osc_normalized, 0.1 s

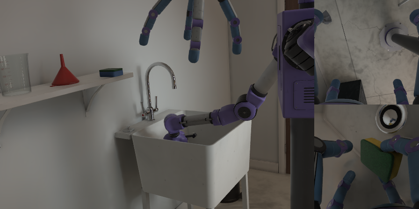R 640 -572 138, 9 -51 -85, 49 77 -41, 79, tips 0 -49 179, 50 0 179, 0 50 179, -50 0 179. L 321 368 806, 22 -12 -97, 25 -95 18, 195, tips 0 110 179, 110 0 179, 0 -110 179, -110 0 179. Camera 158 1131 839, 31 -92 -22, -95 -30 -9

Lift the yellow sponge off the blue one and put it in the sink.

[-0.007, -0.007, -0.107, 0.012, -0.006, -0.014, 0.22, 0.000, 0.000, 0.000, 0.000, 0.000, 0.000, 0.000, 0.000, 0.000, 0.000, 0.000, 0.000, 0.000, 0.000, 0.000, 0.000, 0.000, 0.000, -1.00, 0.000, 0.000, 0.000, 0.000, 0.000, 0.000, 0.000, 0.000, 0.000, 0.000, 0.000, 0.000]
